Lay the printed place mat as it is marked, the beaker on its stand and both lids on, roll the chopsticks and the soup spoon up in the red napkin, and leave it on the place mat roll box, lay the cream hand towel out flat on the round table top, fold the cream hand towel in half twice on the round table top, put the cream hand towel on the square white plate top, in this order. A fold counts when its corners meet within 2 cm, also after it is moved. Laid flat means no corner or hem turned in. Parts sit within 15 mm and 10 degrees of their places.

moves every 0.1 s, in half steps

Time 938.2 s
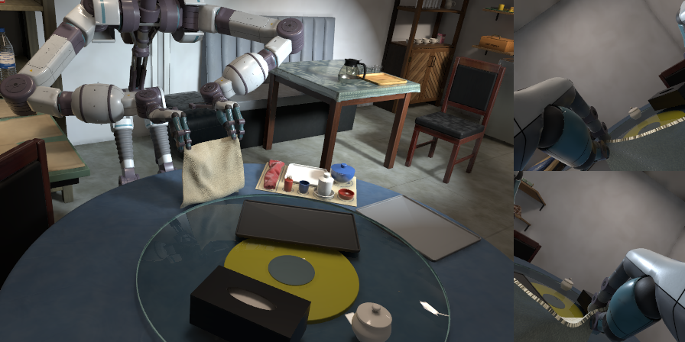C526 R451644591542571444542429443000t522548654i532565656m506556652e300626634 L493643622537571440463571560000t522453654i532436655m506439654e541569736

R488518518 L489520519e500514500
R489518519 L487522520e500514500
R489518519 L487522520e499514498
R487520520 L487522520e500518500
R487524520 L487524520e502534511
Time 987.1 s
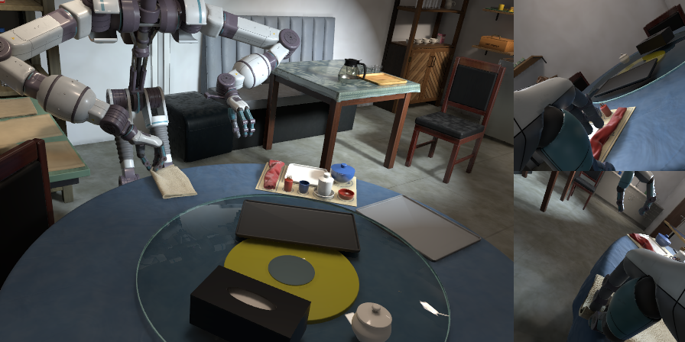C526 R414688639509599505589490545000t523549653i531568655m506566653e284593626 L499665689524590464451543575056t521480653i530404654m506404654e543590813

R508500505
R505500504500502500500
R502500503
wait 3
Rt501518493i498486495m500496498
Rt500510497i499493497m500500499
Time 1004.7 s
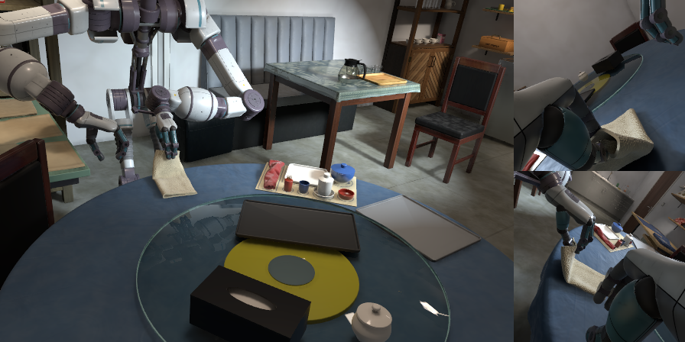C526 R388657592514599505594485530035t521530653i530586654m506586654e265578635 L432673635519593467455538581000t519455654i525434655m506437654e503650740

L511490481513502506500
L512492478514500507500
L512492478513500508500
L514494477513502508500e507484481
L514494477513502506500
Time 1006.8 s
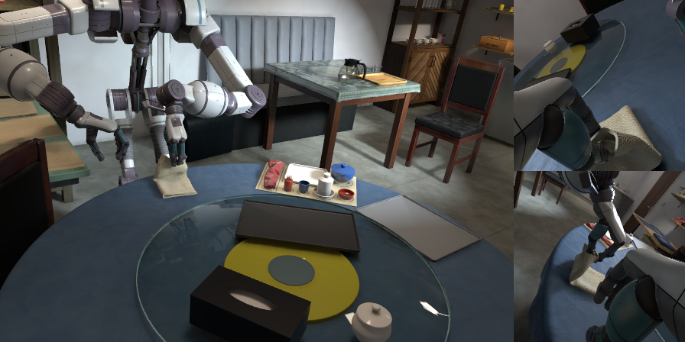C526 R388658593514599505594485530035t521530653i530586654m506586654e265578635 L440672620501600501455500589000t519456654i525435655m506437654e504641727

L511506476512502507500
L510510479512502507500
L510510482512500507500
L510510482512500507500
L508510483510502505500
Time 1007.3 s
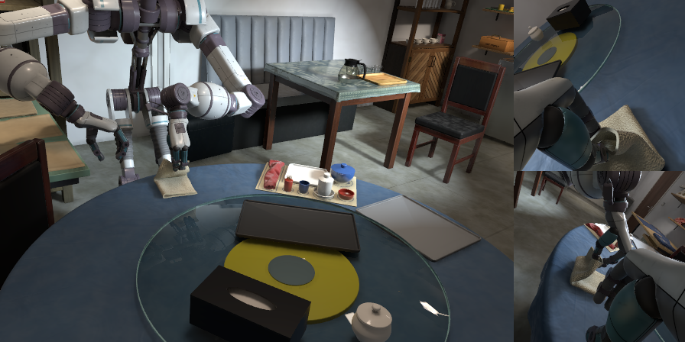C526 R388657592514599505594485530035t521530653i530586654m506586654e265578635 L442674615494599511456487589000t520456654i525435655m506438654e502640722

L508510483509502503500
L506510484508502505500
L509512485508500505500
L509512485508500505500
L507512486507502503500
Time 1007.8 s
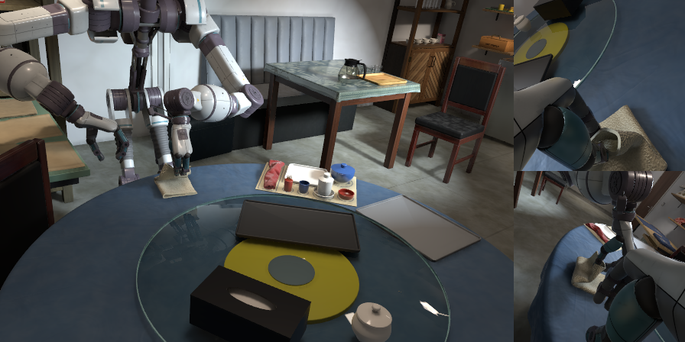C526 R388657592514599505594485530035t521530653i530586654m506586654e265578635 L444677611491598519458479588000t520456654i525435655m506438654e500639719

L507512486507502503500
L506512487507502503500e497490485
L506510487507500503500
L507512488507500503500
L505512490507500503500
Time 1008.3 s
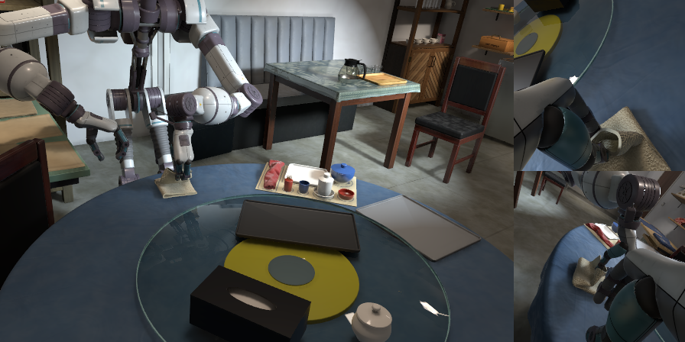C526 R388657592514599505594485530035t521530653i530586654m506586654e265578635 L445680608489596525459472587000t520456654i525435655m506438654e499637716

L505510490507502503500
L505510490
L506510491504500502500
L505510492504500502500
L503508493504500502500
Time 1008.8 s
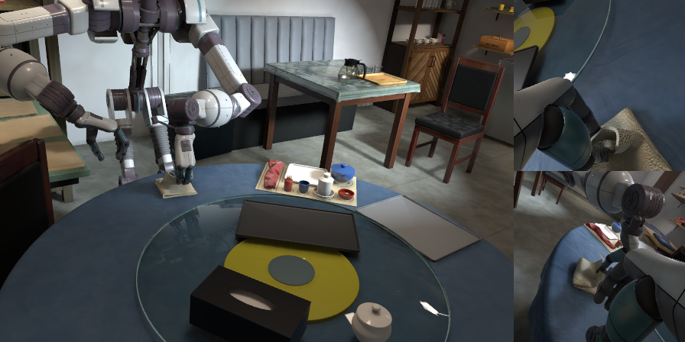C526 R388657592514599505594485530035t521530653i530586654m506586654e265578635 L447683606487595530460468586000t520456654i525435654m506438654e497636713

L501506494504500502500
L502504496503500501500
hold
hold
hold
L500502500501502502500
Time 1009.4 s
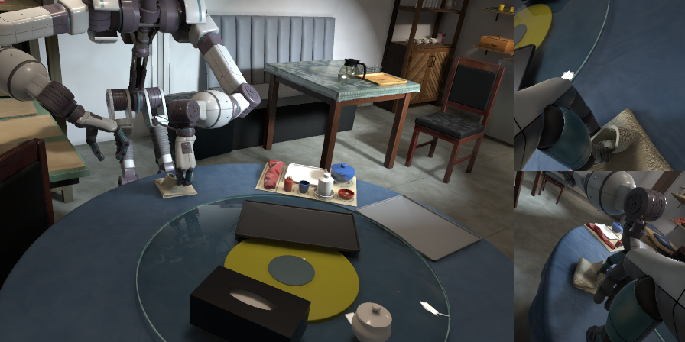C526 R388657592514599505594485530035t521530653i530586654m506586654e265578635 L447683605486594531461466585000t520456654i525435654m506438654e497636712

L501502497503504501500
L501504494506508501500
L502504492506512501500
L503506491507514503500
L503504491507514503500
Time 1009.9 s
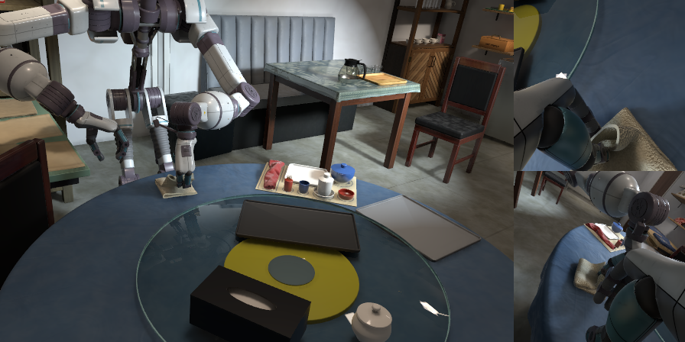C526 R388657592514599505594485530035t521530653i530586654m506586654e265578635 L448685604488592537469461587000t520456654i525435654m506438654e496635710

L503504491508514502500
L502506492508514502500
L503508491508514502500
L505506492507512503500
L503502493504510502500
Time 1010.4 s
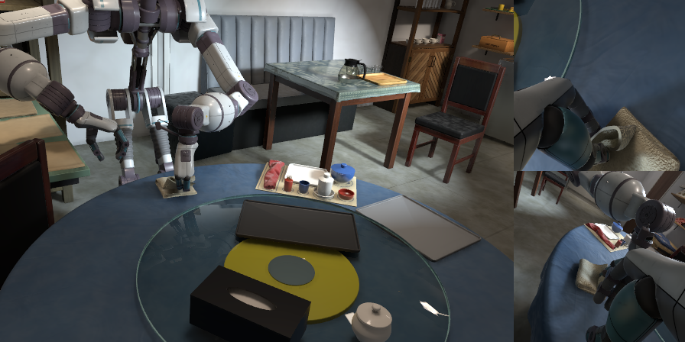C526 R388657592514599505594485530035t521530653i530586654m506586654e265578635 L449686602491589544480455587000t520456654i525435654m506438653e494632706

L501502497504506502500
L499502498503504501500
hold
hold
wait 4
L501500497
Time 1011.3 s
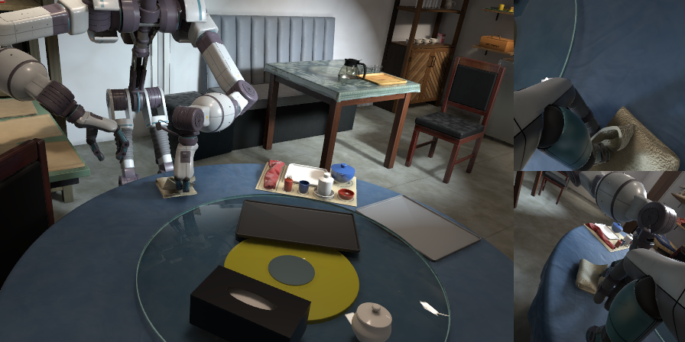C526 R388657592514599505594485530035t521530653i530586654m506586654e265578635 L449686602491589545483454587000t520456654i525435654m506438653e493632705

L499500496
L497500492
L497502492
L499502491
L500502493m500507497
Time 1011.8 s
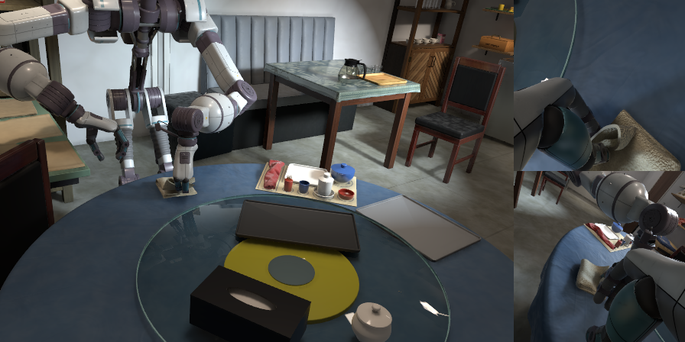C526 R388657592514599505594485530035t521530653i530586654m506586654e265578635 L448686600491589546483454587000t520456654i525435654m506438653e492631704

L499500496492498498500t503476492i504514495m500503498
L499500496483498497500t502487496i504506498m500499500
L501500497481498496500t501498499i503495500m500492501
L502500499481498496500t500495499i501498500m500495501
L502500499479496497500t500498499i500495499m500493500e520510527
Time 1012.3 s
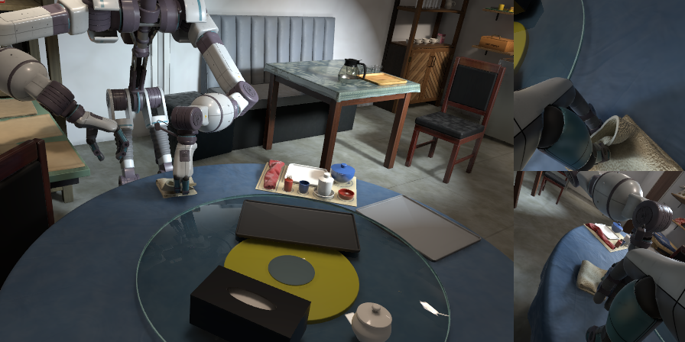C526 R388657592514599505594485530035t521530653i530586654m506586654e265578635 L449686598493594534480465591003t522455654i530431655m506432655e495633708

L501502497479496497500t499498499i500498499m500496500
L503500498481498496500t499502499i500495499m500494500
L501500497481498496500t499502499i500498499m500499500
L501498497480498494500t500506500i500495500m500497500
L501500497480496494500i500498500m500499500
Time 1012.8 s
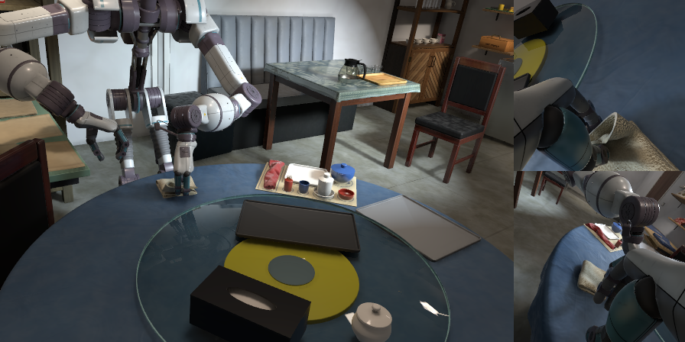C526 R388657592514599505594485530035t521530653i530586654m506586654e265578635 L449687597496598517477483596011t521457653i530425654m506426655e498637715

L502500499480496494500t500506501i500496501m500495500
L502498499481498496500t500502500i500499500m500497500
L502498499481498496500t500504500i500496500m500495500
L502498499481498496500t500501500i500499500m500499500
L501498497485496495500t500504500i500496500m500496500
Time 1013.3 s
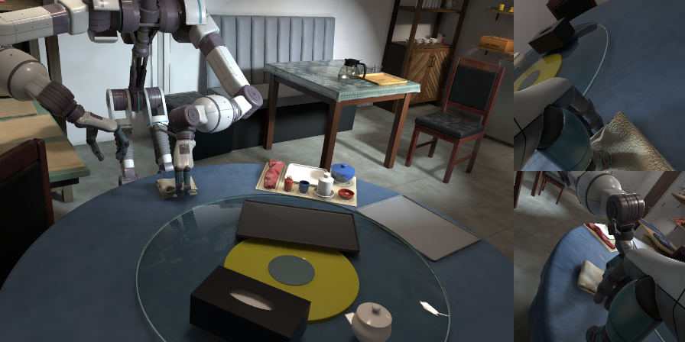C526 R388657592514599505594485530035t521530653i530586654m506586654e265578635 L449686596500600500474500597022t521463653i530421654m506421655e500641721

L502498496t501502500i500498500m500499500
L501500494497498499500t501505500i500495500m500495500
L503500493497498499500t500501500i500499500m500499500
L503500493497496499500t500504500i500496500m500496500
Lt500506500i500494500m500494500
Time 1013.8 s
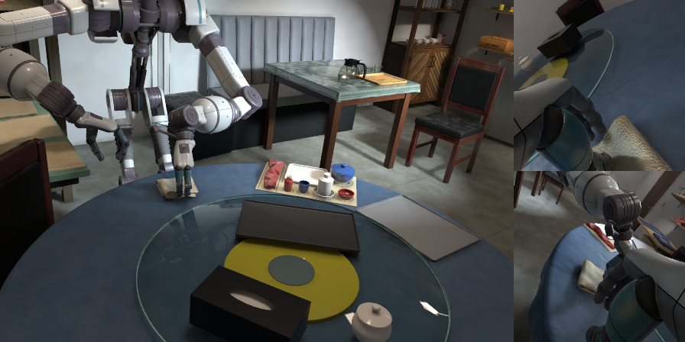C526 R388657592514599505594485530035t521530653i530586654m506586654e265578635 L450686594502600496472505596030t521467653i530417654m506417655e499642722

L501498497t500511500i500491500m500490500
L502496499i500492500m500491500
hold
Lm500498500
hold
hold
